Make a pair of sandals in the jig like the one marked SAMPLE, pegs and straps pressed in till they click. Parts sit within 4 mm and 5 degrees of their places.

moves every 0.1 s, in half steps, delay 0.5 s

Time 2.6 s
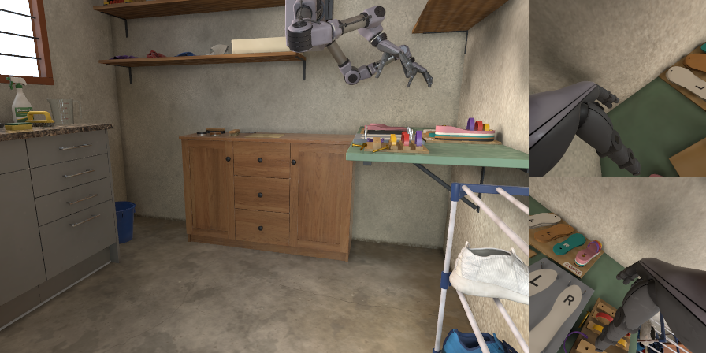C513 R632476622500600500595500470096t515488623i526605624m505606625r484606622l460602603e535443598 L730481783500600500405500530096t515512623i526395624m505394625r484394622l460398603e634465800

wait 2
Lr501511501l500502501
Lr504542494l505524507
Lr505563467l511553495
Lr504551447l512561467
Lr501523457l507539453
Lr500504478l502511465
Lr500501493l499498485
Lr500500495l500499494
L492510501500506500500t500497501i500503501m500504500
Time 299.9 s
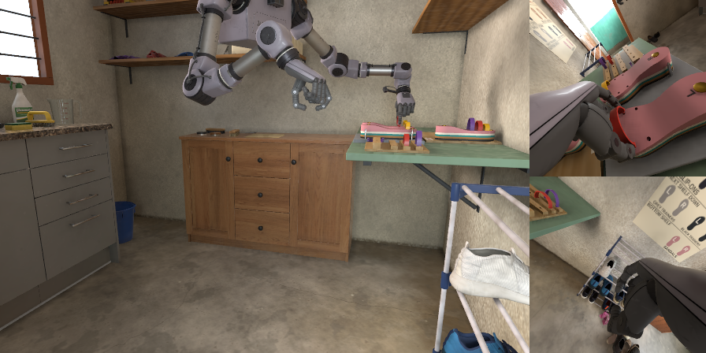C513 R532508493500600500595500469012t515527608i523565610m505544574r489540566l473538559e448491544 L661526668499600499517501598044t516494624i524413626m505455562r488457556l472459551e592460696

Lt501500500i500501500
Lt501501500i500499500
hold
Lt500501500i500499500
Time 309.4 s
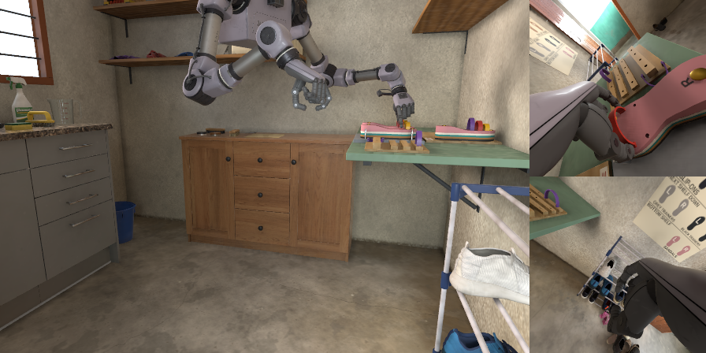C513 R532508493500600500595500469012t515527608i523565610m505544574r489540566l473538559e448491544 L651527636516599495518503598044t515494624i524413626m505455563r488458556l472460551e578472697

Lt500503500i500497500
Lt500506500i501495500m500501503r500501503l500501502
L500500500498500501500t500505500m500501507r500501505l500501504
Li500498500m500502507r500501507l500502505
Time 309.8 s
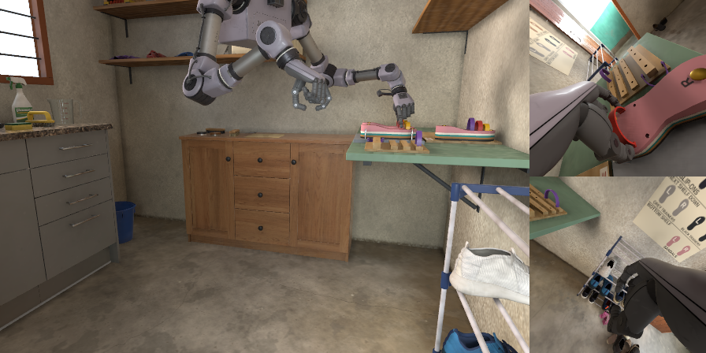C513 R532508493500600500595500469012t515527608i523565610m505544574r489540566l473538559e448491544 L651527636516599495518502598046t515495624i524412626m505455563r488458556l472461552e578472697

L500496500m500500506r500501506l500501505
L498480501m500500505r500501505
L496462501l500500502
L498448494501500502500l500500501
L498446482501500504500l500500501
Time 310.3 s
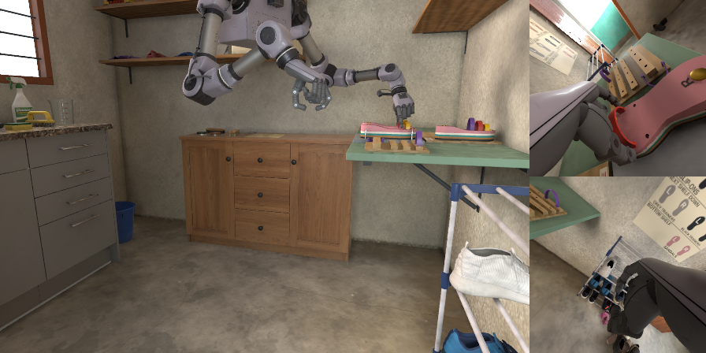C513 R532508493500600500595500469012t515527608i523565610m505544574r489540566l473538559e448491544 L651527635516599494518503598053t515500624i525407626m505456566r488459559l473462554e578472697

L497464448503500508500
L493488416504502511500
L492498395505502515500
L493500397505500515500
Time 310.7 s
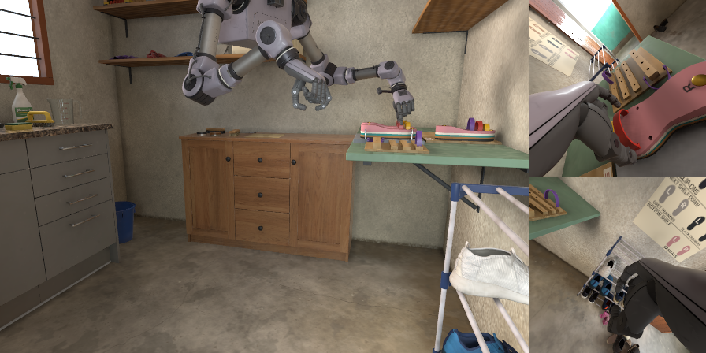C513 R532508493500600500595500469012t515527608i523565610m505544574r489540566l473538559e448491544 L650521636516599494518503598054t515501624i525407626m505457574r489460565l473463559e580468700

L496500398504500513500
L494500399504500513500
L492500399504500513500
L494500399504502513500
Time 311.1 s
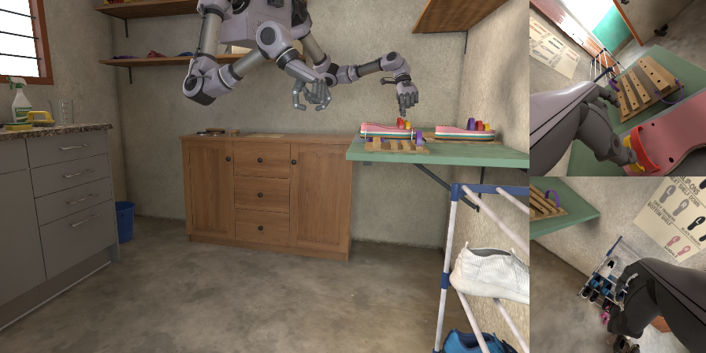C513 R532508493500600500595500469012t515527608i523565610m505544574r489540566l473538559e449491544 L649515625510599496518502598054t515501624i525407626m505457574r489460566l473463559e582473690

L494500399504502513500
L494502401504500513500
L492520408504500513500
L494538426505500509500
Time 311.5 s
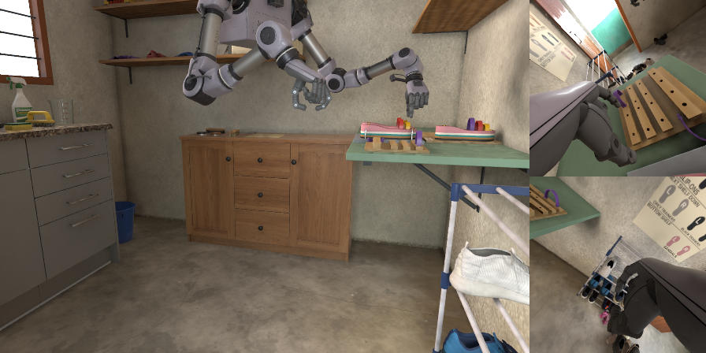C513 R532508493500600500595500469012t515527608i523565610m505544574r489540566l473538559e449491544 L647515603499600499518501598054t515501624i525407626m505457574r489460566l473463559e584479661

L496548455504500505500
L499546484
L501530497
hold
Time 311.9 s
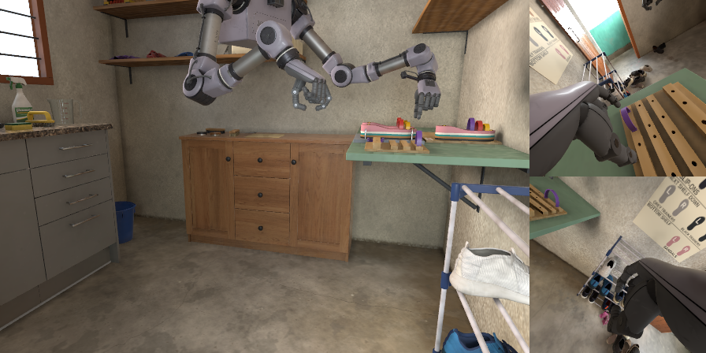C513 R532508493500600500595500469012t515527608i523565610m505544574r489540566l473538559e449491544 L645515580488599502519500598054t515501624i525407626m505457574r489460566l473463559e587474637

hold
hold
L494518502t500497500i500502500
L491536503497498499500t500495500i500505500
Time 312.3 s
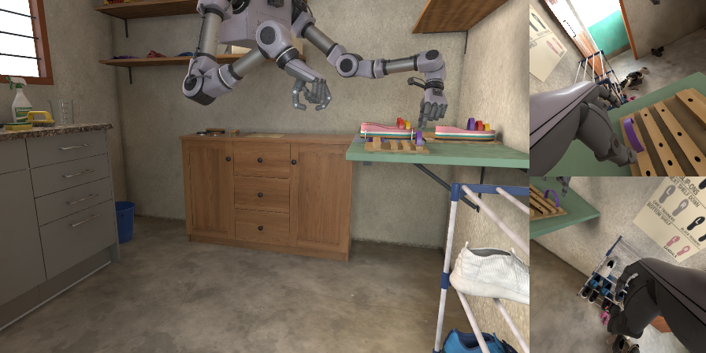C513 R532508493500600500595500469012t515527608i523565610m505544574r489540566l473538559e449491544 L644525570483598505519498598054t515501624i525407626m505457574r489460566l473463559e589466625

L490538501t500487501i499512501m500500499r500500499l500500499
L496532501t500498500i500501500m500500501r500500501l500500501
L502526499i500499500l500500501
L500522500m500500501r500500501
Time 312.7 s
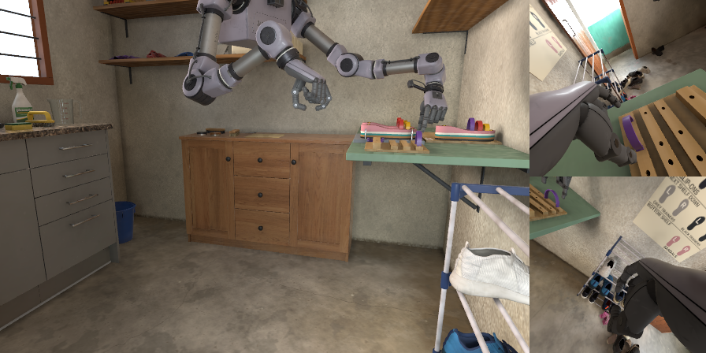C513 R532508493500600500595500469012t515527608i523565610m505544574r489540566l473538559e448491544 L644526570483598505519499598054t515501624i525407626m505457574r489460566l473463559e589466625

hold
Ll500500499
L502500499
hold
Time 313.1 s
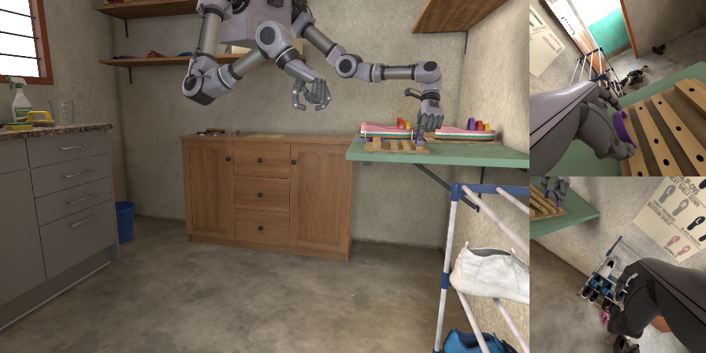C513 R531508493500600500595500469012t515527608i523565610m505544574r489540566l473538559e448491544 L643534570484599504518499598043t515493625i524414626m505457574r489460566l473463560e588467625

L500500500
Lt500498500
Lt500494500i500504500
Lt500491500i499507499
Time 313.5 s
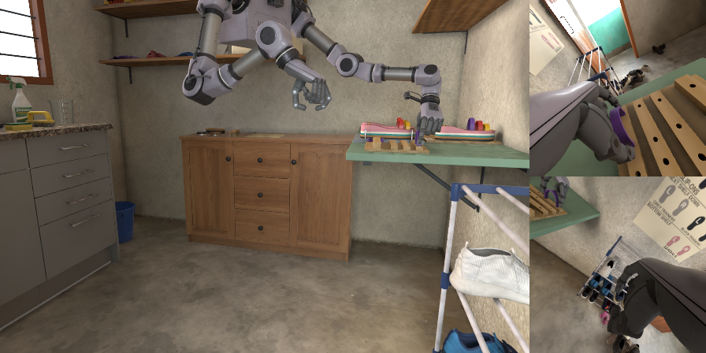C513 R532508493500600500595500469012t515527608i523565610m505544574r489540566l473538559e448491544 L643536570484599504518499598047t515496624i524412626m505457575r489460566l473462559e589466624

Lt500489500i499510499
Lt500489500i499510500
Lt501498500i500503500m500500499r500500499
Lt501494500i499507500m500500497r500500497l500500498
Lt501493500i499509500
Lt501491500m500500497r500500497l500500497
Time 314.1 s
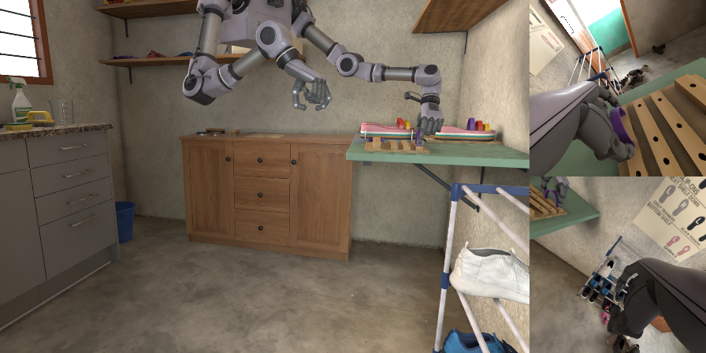C513 R532508493500600500595500469012t515527608i523565610m505544574r489540566l473538559e448491544 L643536570484599504518499598040t515491624i524415626m505457575r489460566l473463559e589466624

Li499509499m500500497r500500497
Lm500500497r500500497l500500498
Lm500500497r500500497l500500498
hold
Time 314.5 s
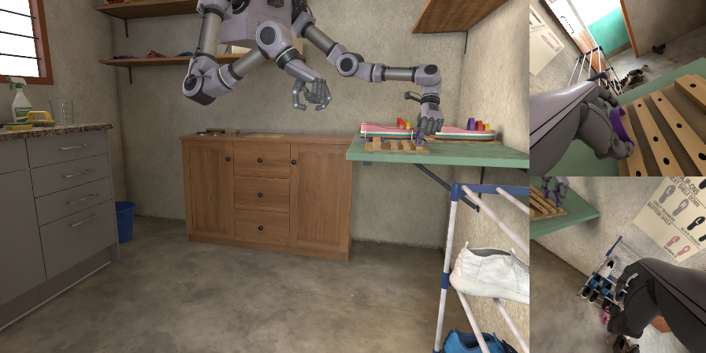C513 R532508493500600500595500469012t515527608i523565610m505544574r489540566l473538559e448491544 L643536570484599504518499598038t515490624i524417626m505457574r489460565l473463559e589466624

L500498500m500500497r500499497l500499498
L500484500
L500470500m500500497r500499498l500499498
L500464500
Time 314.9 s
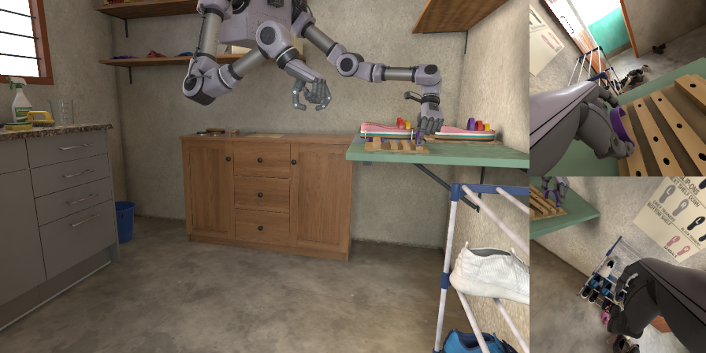C513 R532508493500600500595500469012t515527608i523565610m505544574r489540566l473538559e448491544 L643536570484599504518499598037t515490625i524418626m505457570r489460561l473463556e589466624

L500464500m500499498r500499499l500499498
L500462500
L501462502
L499458509m500499499r500499499l500499499
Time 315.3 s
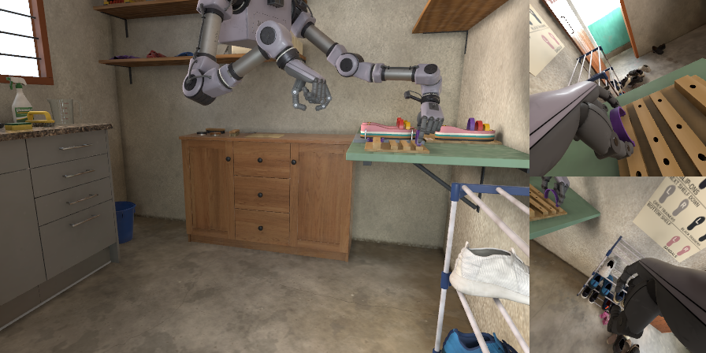C513 R532508493500600500595500469012t515527608i523565610m505544574r489540566l473538559e448491544 L643534570484599504518499598037t515490625i524418626m505457566r488459558l473462553e588467625

L498456520
L496468550
L491482581
L487494601501500502500
